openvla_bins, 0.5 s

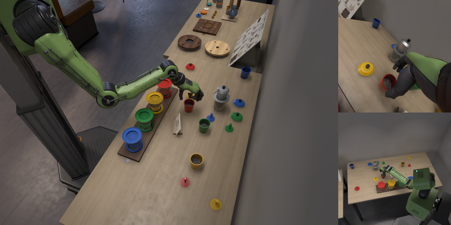R 104 -74 1114, 0 64 77, 100 0 0, 66, tips 16 5 125, 24 87 125, 6 87 125, -10 40 65. Base. Camera 900, 0 -64 -77

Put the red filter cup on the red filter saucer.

129 133 133 128 128 128 178 128 128 128 128 128 128 128 129 128 128 128 129 128 128 128
